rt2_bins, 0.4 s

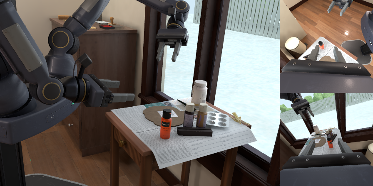R 440 -109 209, 60 78 -18, 76 -62 -16, 75. L 514 145 264, -4 -73 -68, -98 15 -11, 47. Camera 701 -828 484, -26 90 -34, 95 29 5

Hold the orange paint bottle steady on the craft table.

0 155 166 74 109 115 130 81 154 74 103 184 131 77 145
